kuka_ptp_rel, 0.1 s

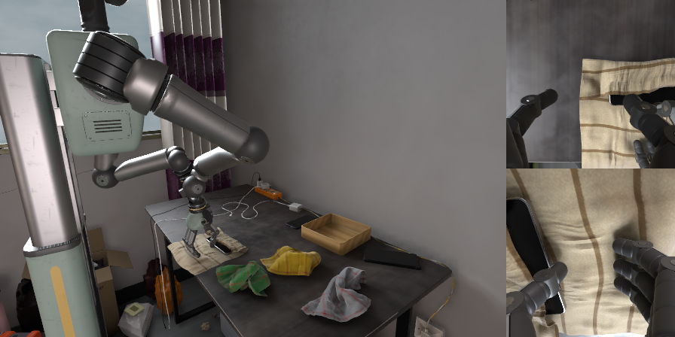R joints 61 4 -113 99 -70 -37 -1, 289 29 750, 6 1 -100, -99 -11 -6, 48, tips 0 -34 145, 23 31 147, 0 32 146, -23 32 146. L joints -16 16 -15 130 -76 -89 -169, 343 151 838, 38 2 -93, 6 -100 0, 69, tips 0 44 145, 23 -100 131, 0 -43 147, -23 -100 131. Torso joints 813. Base. Camera 56 -873 1255, 43 87 -23, 89 -45 -4

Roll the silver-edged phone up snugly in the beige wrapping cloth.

R: PTP_REL {A1 -0.22, A2 0.13, A3 -0.21, A4 0.28, A5 0.32, A6 -0.74, A7 0.39}
R: GRIP(50.4)
L: GRIP(69.8)
